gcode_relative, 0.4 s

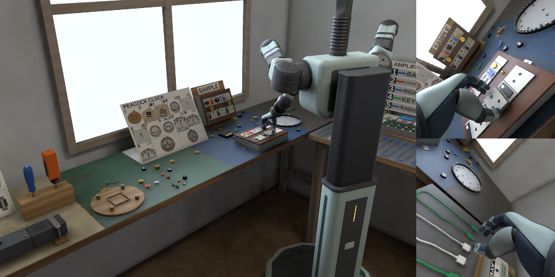R 415 -409 115, 1 0 -100, 98 20 1, 25, tips 13 21 104, 20 58 106, 5 58 105, -8 34 56. L 430 74 74, 0 0 -100, -93 -37 0, 43, tips 13 -13 104, 20 -69 105, 5 -69 105, -8 -34 55. Base. Camera -1131 944 800, 87 -30 -40, -33 -94 -2

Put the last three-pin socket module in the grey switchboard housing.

T1 G91 G1 X0.0 Y0.0 Z0.0 A0.0 B0.0 C0.0 S25.2
T2 G91 G1 X0.6 Y0.4 Z0.2 A0.0 B0.0 C0.0 S33.8
T2 M100 (thumb) 0.3 -10.0 -0.1
T2 M100 (index) 0.0 8.6 0.0
T2 M100 (middle) -0.1 8.0 -0.1
